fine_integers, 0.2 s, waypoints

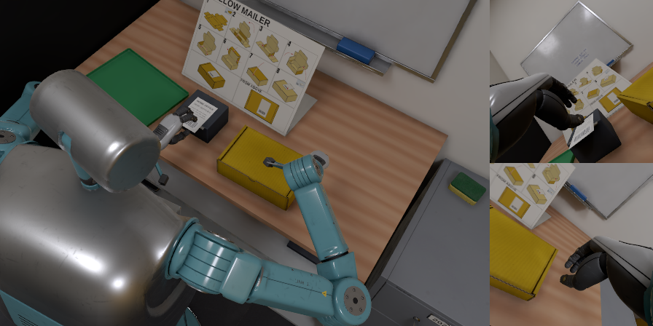R 491 -307 904, 6 6 -100, 97 -22 5, 16, tips 15 31 125, 21 62 125, 4 62 126. L 495 53 899, 76 -14 -63, -62 12 -78, 28, tips 15 -25 125, 21 -68 126, 4 -68 125. Base. Camera -215 -419 1991, 51 21 -83, 44 -89 4
49087,-30673,90363,-24458,-19509,-1367,1596,1523,3131,12458,2111,6245,12544,407,6210,12556,49520,5293,89923,-15483,18662,-8900,2773,1536,-2532,12450,2083,-6819,12568,419,-6790,12491,0,0,0

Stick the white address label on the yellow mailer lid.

49095,-30739,90376,-24461,-19506,-1362,1587,1514,3156,12454,2108,6271,12543,406,6201,12558,48942,8522,88370,-15577,18078,-9068,2800,1547,-2505,12453,2093,-6786,12589,420,-6745,12427,0,0,0
